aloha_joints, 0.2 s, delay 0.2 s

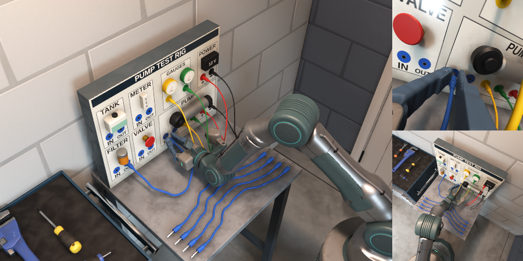R joints -20 46 109 24 -60 165, 760 174 962, 99 -1 -12, 0 -100 10, 12. Torso joints 134. Base. Camera -77 804 2057, 53 -47 -71, -67 -75 0
[-0.349, 0.796, 1.906, 0.415, -1.044, 2.872, 0.13, 0.134, 0.000, 0.000, 0.000]

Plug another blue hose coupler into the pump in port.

[-0.340, 0.838, 1.861, 0.389, -1.098, 2.887, 0.00, 0.134, 0.000, 0.000, 0.000]
